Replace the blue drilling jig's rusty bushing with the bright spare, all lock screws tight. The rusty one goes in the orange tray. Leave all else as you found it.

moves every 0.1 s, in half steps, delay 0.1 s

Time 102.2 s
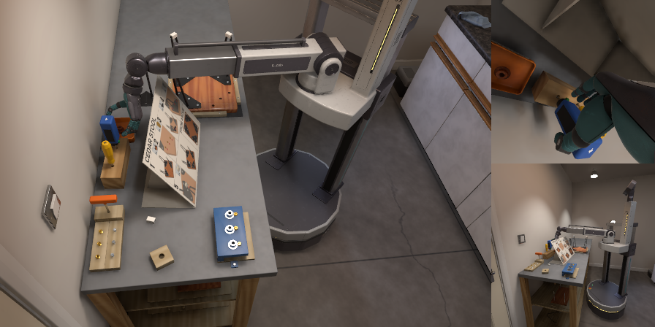C552 R403755488423560478563567460070t516506622i521591622m504589623r487590620l472591603e447707514

R510472501485534491500t499499500i500499500m500499500l500503499
R510470497485532491500t500501500i500499500l500502499
R510470495483530491500t500503500i500498500m500498500l500499500
R510468493481530491500t500502500m500499500l500497501
R509470491481532491500l500497501
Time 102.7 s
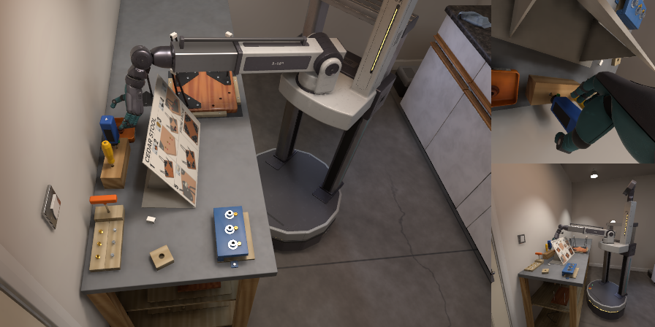C552 R406748489424565492552553433067t515507622i521589623m504588623r487589620l472591603e451701515

R505474486481530491500i500499500l501497501
R503478486479530491500
R499482486479530491500i500499501
R497486486481530491500i500499501
R495488486480532493500i500501500
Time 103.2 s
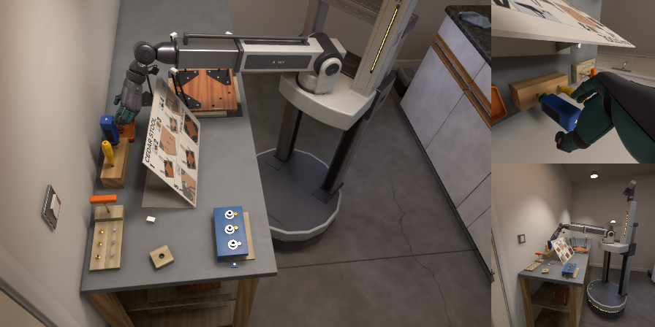C552 R407741486429571501533535412066t515507622i521587623m504588623r487589620l473587605e454697515

R493492488480532493500i500501500
R491496487480530493500
R489500487482530493500
R489502489482532493500
R489502491482532493500
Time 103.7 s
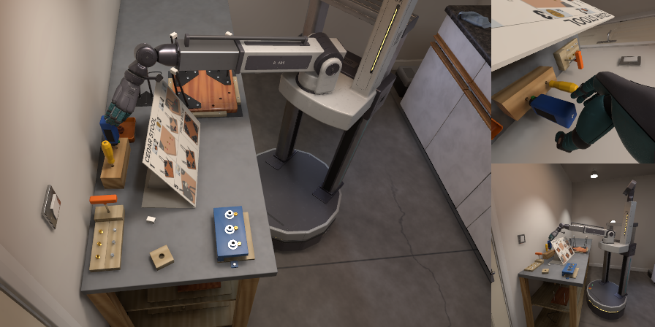C552 R405740483436577509507516402066t515507622i521588623m504588623r487589620l473587605e456698513

R487502491482532495500
R487504489482532495500
R489506491482532493500
R491506491482534493500
R491506491482532493500
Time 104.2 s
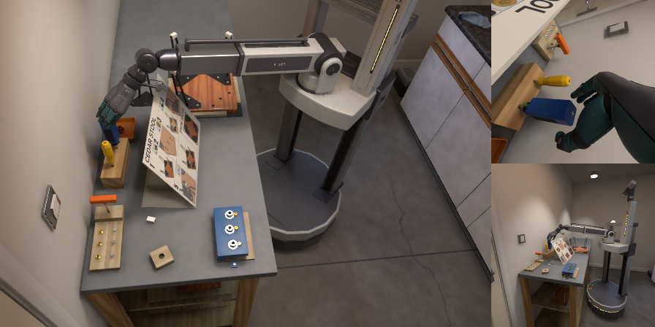C552 R402742481446583514476500403066t515507622i521588623m504588623r487589620l473587605e456700510

R491504491482532493500
R491504491482532493500
R493502492484532493500
R494502492484532493500
R496500492482532493500
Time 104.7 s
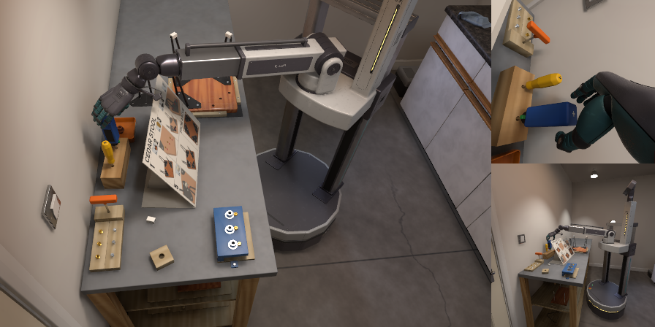C552 R400743479456589515447488416066t515507622i521588623m504588623r487589620l473587605e457702506

R496498492483532491500
R496496494485532489500
R496494494485532489500
R498492496485534489500
R498492498487534489500
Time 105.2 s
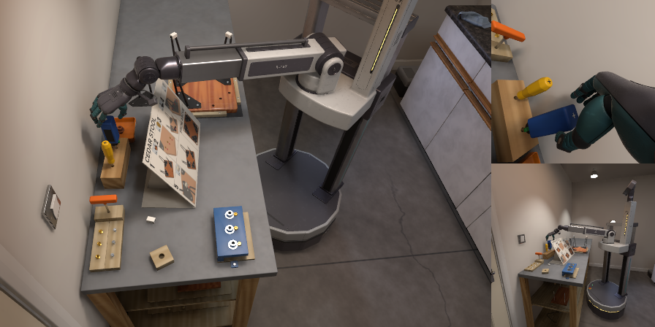C552 R400742477469594512423483438066t515507622i521588623m504588623r487589620l473587605e457701501

R496492498487532489500
R494490500487532487500
R494488502489534487500
R494488504491534487500
R494490504489532485500
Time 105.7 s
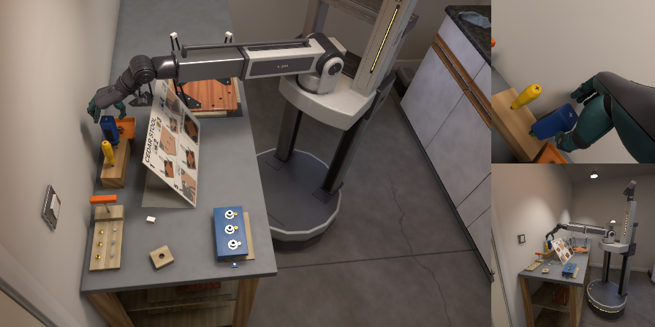C552 R399739478484598508406487468066t515507622i521588623m504588623r487589620l473587605e455697497

R492490504489532485500
R490492503491532485500
R490494503493526486500
R492494502495520490500
R494496500496512494500
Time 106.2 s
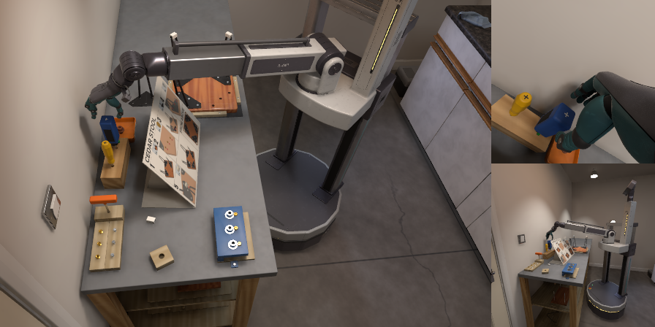C552 R397737479498600501400498496066t515507622i521588623m504588623r487589620l473587605e449692493

hold
hold
R500500500
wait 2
R500514498500498500500
R498530496
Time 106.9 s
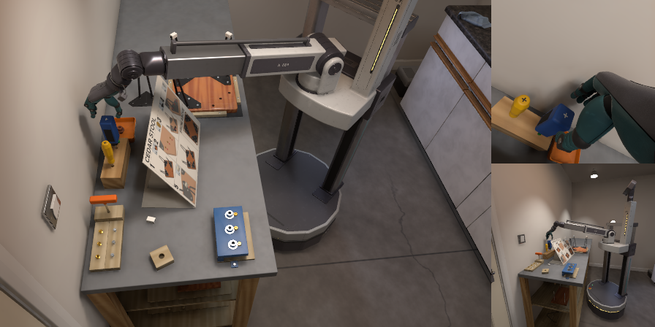C552 R397737479500600500400500499066t515507622i521588623m504588623r487589620l473587605e447691493

R498546496500498500500
R500556496
R500560498
R500556500
R500544500
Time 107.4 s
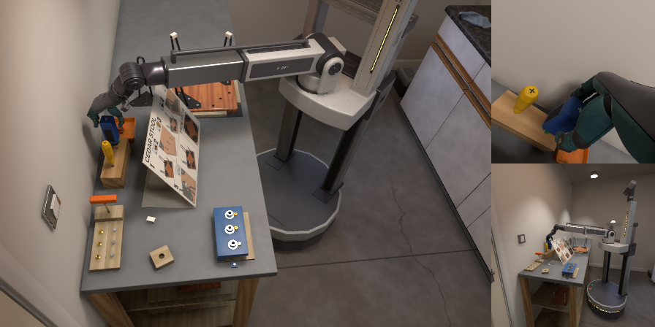C552 R397749478500600500400500498066t515507622i521588623m504588623r487589620l473587605e448701492

R498528500
R500514500
R500504500
hold
hold
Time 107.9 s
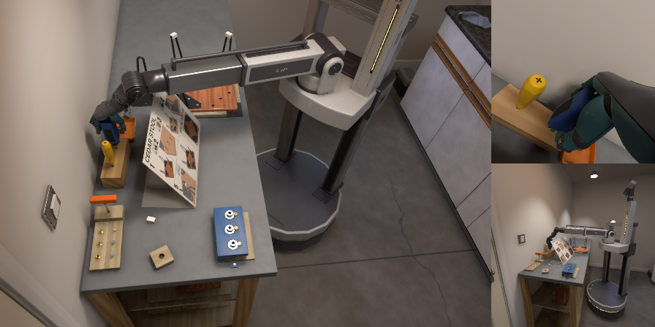C552 R397756478500600500400500498066t515507622i521588623m504588623r487589620l473587605e448708493

Rt500504500i500497500m500496500r500497500l499502500
Rt500505500i500496500m500495500r500496500l499501500
Ri500496500m500495500r500496500l500499500
Rt500503500i500496500m500495500r500496500l500497501
Ri500495500m500495500r500496500
Rt500502500i500495500m500495500r500495500l500499500
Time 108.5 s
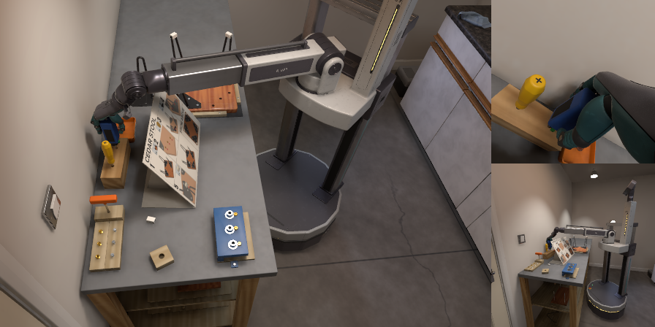C552 R397756478500600500400500498055t515512622i521582623m504581623r488584620l472586605e448707493

Rt500502500i500496500m500495500r500495500l500497501
Rt500502500i500495500m500495500r500495500
Rt500503500i500495500m500495500r500495500l500499500
Rt500503500i500495500m500495500r500495500l500497501
Rt500503500i500494500m500495500r500495500l500496501
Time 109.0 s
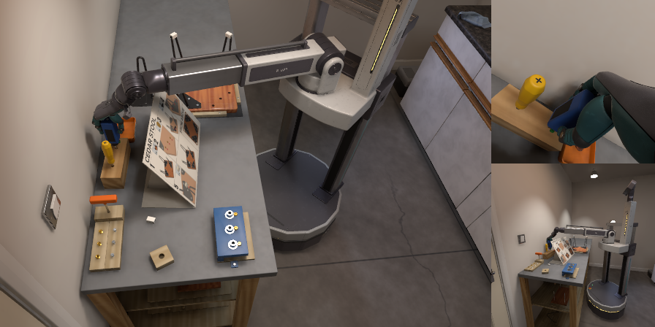C552 R397756478500600500400500498044t515516622i521575623m504574623r488576620l472584606e448707493

Rt500503500i500494500m499500500r500494500l500495501
Rt500499500i500496500r500494500l500495501
Rt501518496i500491499m500495499r500494500l500493501
Rt503536487i499482495m501489496l500491501
Rt505547478i499474492m501485495r500492498l501492500
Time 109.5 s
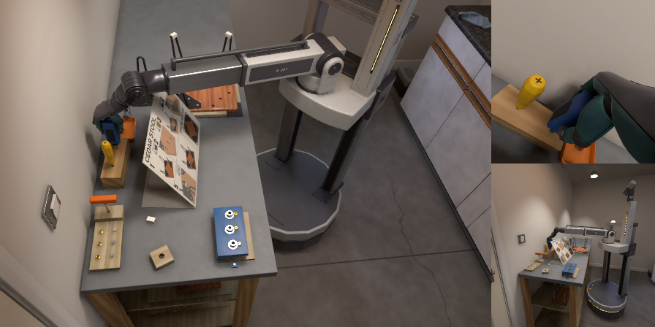C552 R397756478500600500400500498038t515518622i521571623m504571623r487569620l472575608e448707493

Rr501491497
R500500498t505546478i500470491m500484495r501491497l500496500
Rr501492498l500497500
Rr501493498
Rt504546477
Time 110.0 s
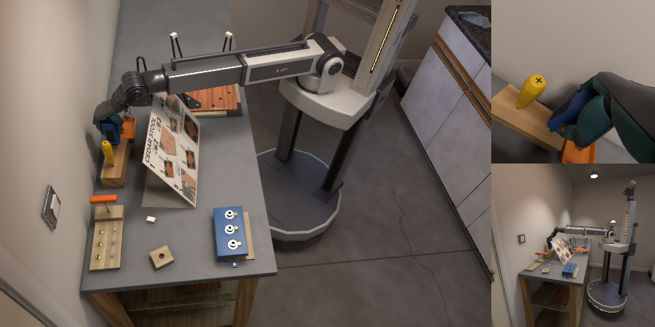C552 R397756478500600500400500498036t517520622i523570623m504570623r487567619l472566608e448707493

R500494498
R500480498
R502462498
R504448498
R504438500
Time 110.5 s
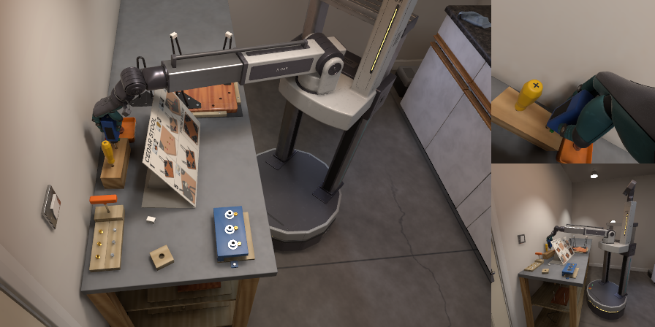C552 R397751478500600500400500498036t517520622i524570623m504570623r488567619l473565608e448704493

R502426500
R508416493
R521412481500504502500
R532410472500506502500
R538406466500506502500
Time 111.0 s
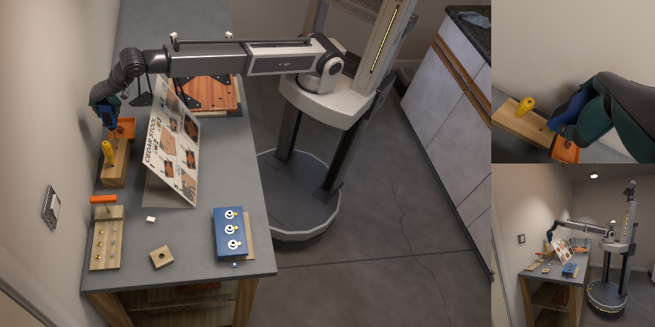C552 R401730475499600500400499500036t517520622i524570623m504570623r488567619l473565608e450687491

R540406462500506502500
R540408460500506502500
R543410459500506502500
R547410459500506502500
R551414457500506500500
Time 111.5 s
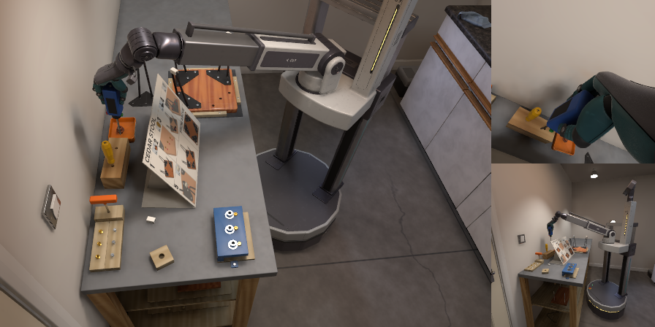C552 R412705465497600500400497505036t517520622i524570623m504570623r488567619l473565608e461666481

R557420453500508500500
R563428452500508500500
R569438448500508500500
R578452445498510500500
R584468441498510500500
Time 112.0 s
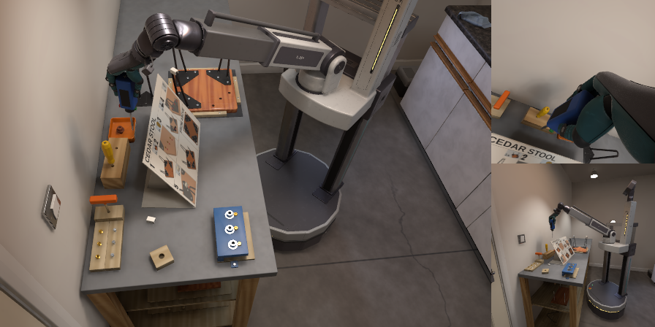C552 R429686452496600500401496513036t517520622i524570623m504570623r488567619l473565608e475649468

R586488441500510498500
R586508439500508496500
R584524441498508496500
R582536443498508496500
R580544445500508496500t503546477i496470490
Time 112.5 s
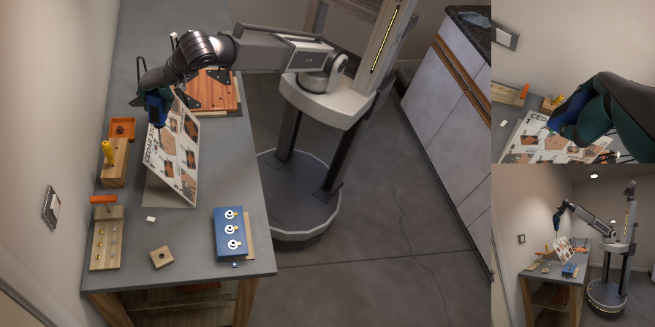C552 R453687436497600499402497522036t517520622i524570623m504570623r488567619l473565608e495648453

R577550447500508496500
R575554449498508496500
R575558452500508496500i504471491
R573558452500508498500
R573560452500508496500
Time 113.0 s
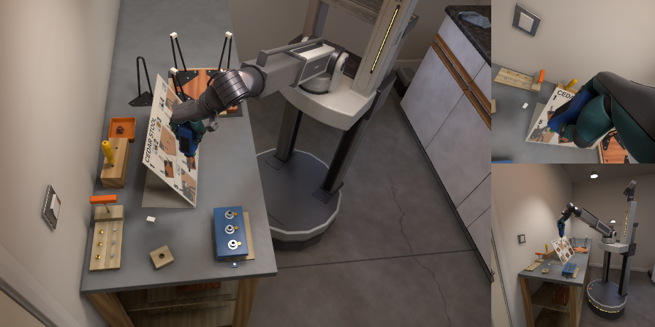C552 R474702422499600499404499530036t517520622i521570623m503570623r487566619l473565608e513659439

R573560452500508496500t502546477i498470490m501484494
R573562454500508496500
R571562454500508498500
R571562454500508498500
R565562456500508496500
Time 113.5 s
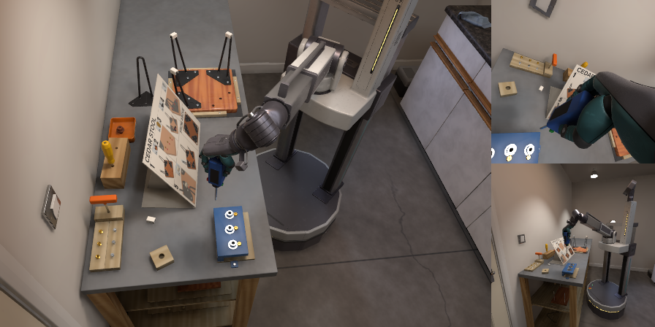C552 R495719409500600500407500537036t515519622i524569623m505570623r488567619l473565608e530674426

R563564460500508496500
R550558467498506498500
R536548476498504498500
R521536485
R506526494500502498500
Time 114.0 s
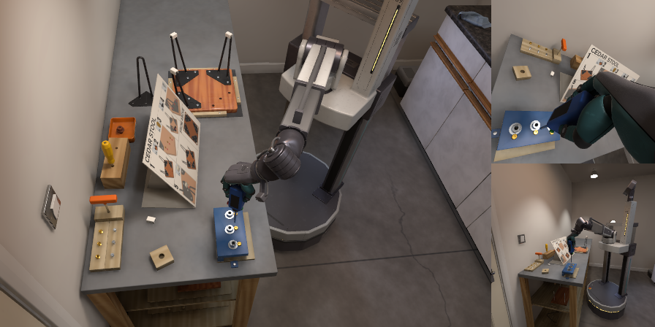C552 R509735400501600499410502543036t515519622i524569623m505570623r488567619l473565608e542688416

R500514500
hold
R498498502t505547477r501494499
hold
hold
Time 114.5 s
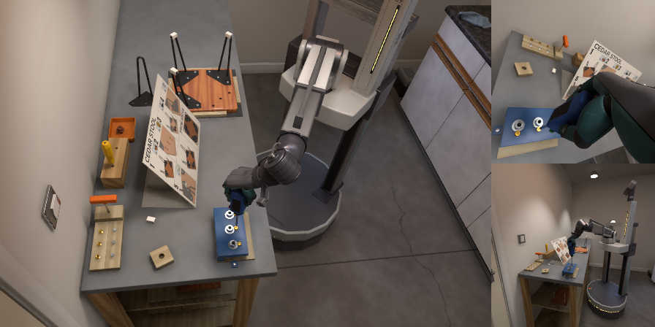C552 R510738400502600499410502543036t515519622i524569623m505570623r488567620l473565608e543691415

Ri496470489r501492498
hold
R496498502
R496498504
Rt506547477i497471490
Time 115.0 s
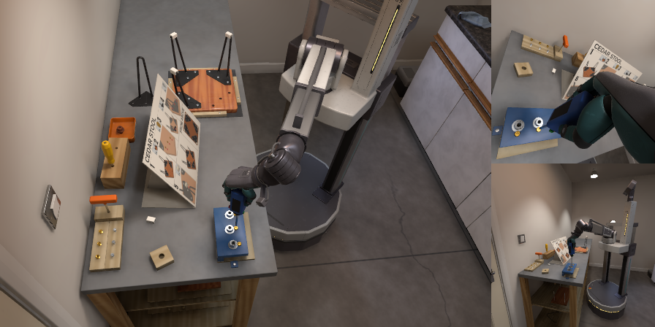C552 R510738400502600499410502543036t515519622i523569623m505570623r488567620l473565608e543691415

hold
hold
R498502502
R498508502
R498508502
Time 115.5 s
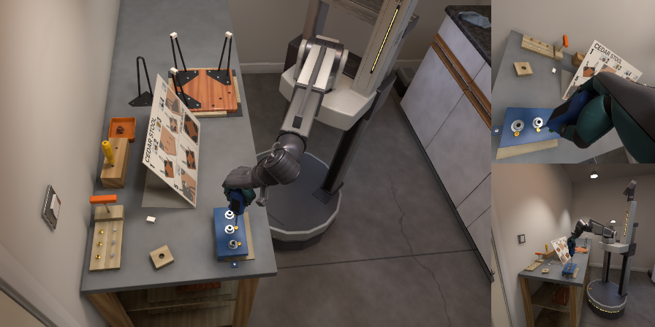C552 R510739400502600499410502543036t516519622i523569623m505570623r488567620l473565608e543692416

R498506502
R498506502
R498506502
R498504502
R498502502
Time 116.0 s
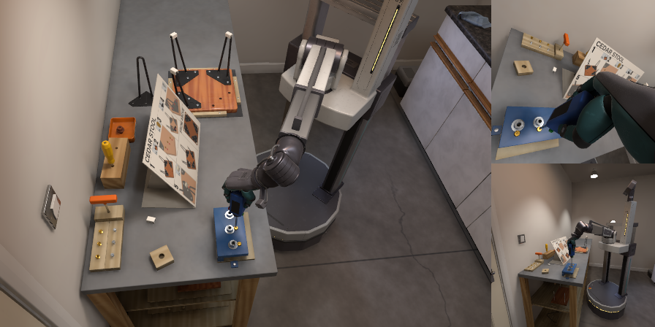C552 R510741400502600499410502543036t516519622i523569623m505570623r488567620l473565608e543694416

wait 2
R498500500
R498504500
R498508502
R498510502
R498510500
hold
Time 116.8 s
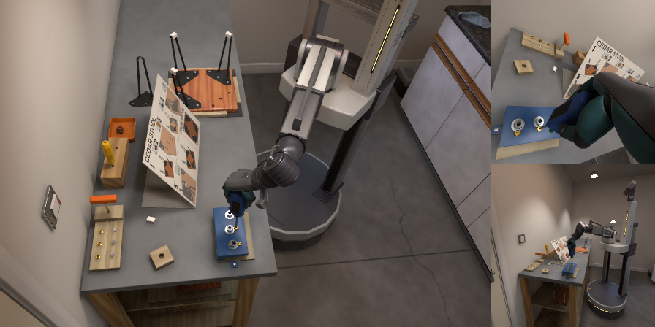C552 R510742401502600499410502543036t516519622i523569623m505570623r488567620l473565608e543695416

hold
hold
hold
hold
R496510500
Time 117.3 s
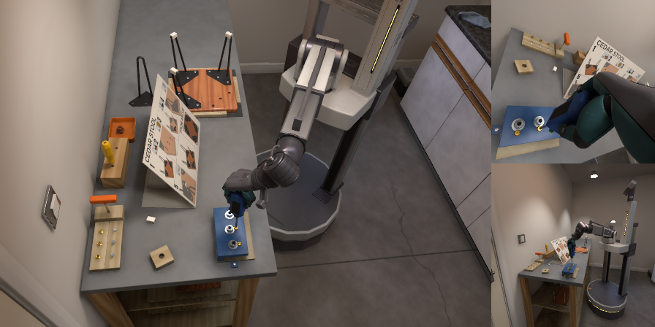C552 R510742400502600499410502543036t516519622i523569623m505570623r488567620l473565608e543695416

hold
hold
hold
hold
hold
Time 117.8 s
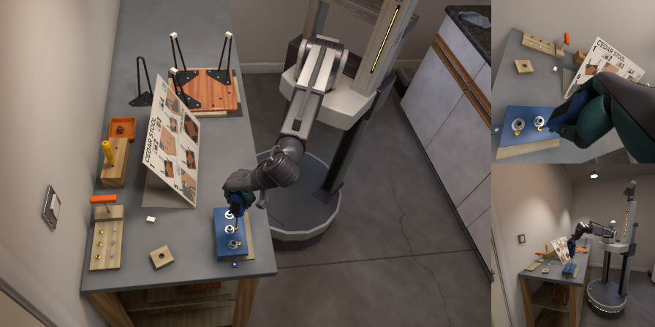C552 R510742400502600499410502543036t516519622i523569623m505570623r488567620l473565608e543695416

R498510500t506547477i497470490
hold
hold
Rt508548476i490470488r500498500
hold
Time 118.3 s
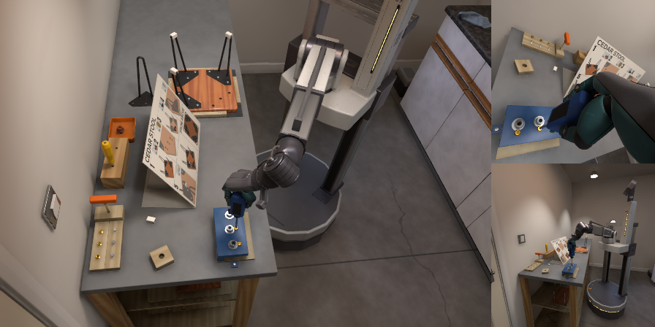C552 R510743400502600499410502543035t513518622i531565623m506571623r489562618l473565608e543695416

R496510500t512548476
Ri495471489m500482493r501498500
hold
Rt508547477i494469488r501502501
Rt510548477i489469488m499482494r499500500
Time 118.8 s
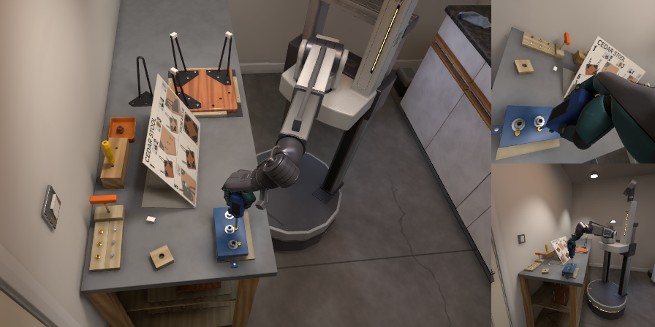C552 R510743400502600499410502543036t516519622i531567623m506571623r489560619l473565608e543696416

R498510500
Rt508547477i496470489r499503500
Rm500484494r500506501
hold
Rt505546477i495468489r501496499
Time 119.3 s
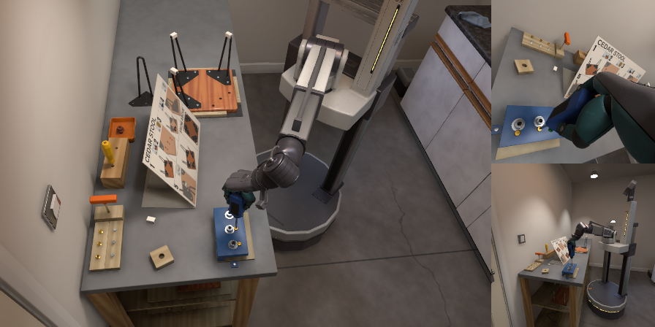C552 R510743401502600499410502543036t520520622i525570623m505570623r487561618l473565608e543696416

hold
hold
Rt504546478i496468489r500499500
hold
hold
